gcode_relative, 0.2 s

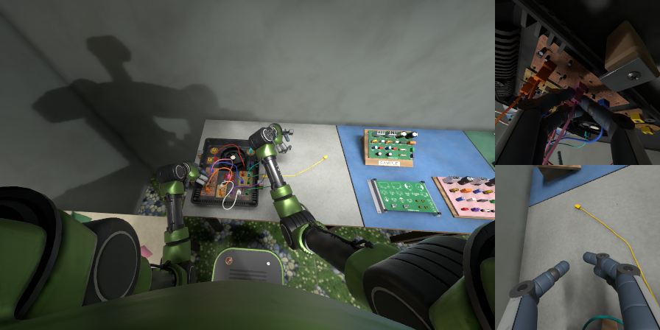R 648 -156 130, 20 -61 -77, -96 2 -26, 27, tips 0 -21 145, 12 17 147, -12 31 146. L 476 216 48, 15 -56 -82, 83 52 -20, 0, tips 0 10 146, 12 -11 144, -12 2 138. Base. Camera 102 6 802, 52 3 -85, 6 -100 0

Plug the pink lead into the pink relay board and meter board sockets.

T1 G91 G1 X-0.3 Y0.1 Z0.2
T2 M100 (thumb) 0.0 32.7 9.8
T2 M100 (index) 0.0 -34.9 13.1
T2 M100 (middle) 0.0 -24.5 11.8
